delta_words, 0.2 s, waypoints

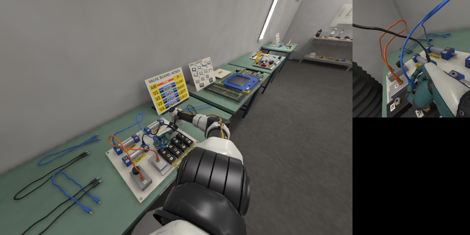R -81 597 405, 2 47 -88, -100 -1 -3, 0, tips 21 37 104, 19 58 108, 7 45 62, -10 43 56, -22 42 51. Base. Head -64 40. Camera 661, 0 65 76, 100 -1 0

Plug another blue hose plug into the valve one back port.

R down 1 away 1 tipaway 0t501499500i500501500m500500500r499500499l500500500 B500500500
